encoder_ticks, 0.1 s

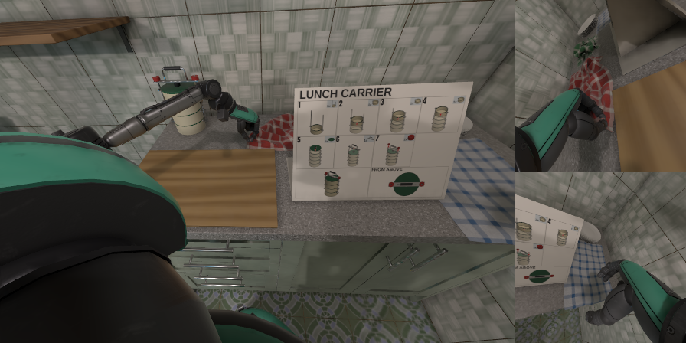R joints 112 51 -86 97 -104 81 -131, 559 -197 1193, 0 0 -100, 100 -2 0, 70, tips 15 4 124, 24 89 125, 6 89 125, -10 40 66, -21 39 59. L joints 28 71 -20 88 89 -60 -36, 517 435 963, 6 6 -100, -82 57 -2, 0, tips 16 -42 123, 18 -54 125, 7 -46 62, -11 -43 55, -22 -42 50. Torso joints 303. Base. Head 38 42. Camera 95 51 1361, 54 46 -71, 61 -79 -4
3324,2624,1066,3156,867,2973,553,70,15,4,124,24,89,125,6,89,125,-10,40,66,-21,39,59,2371,2855,1817,3048,3064,1367,1644,0,16,-42,123,18,-54,125,7,-46,62,-11,-43,55,-22,-42,50,303,0,0,2048,2479,2526

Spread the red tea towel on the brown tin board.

3324,2625,1066,3157,866,2973,554,70,15,4,124,24,89,125,6,89,125,-10,40,66,-21,39,59,2221,2974,1875,3113,3156,1457,1672,0,17,-55,118,19,-39,118,7,-46,62,-11,-44,55,-22,-42,51,303,0,0,2048,2479,2526
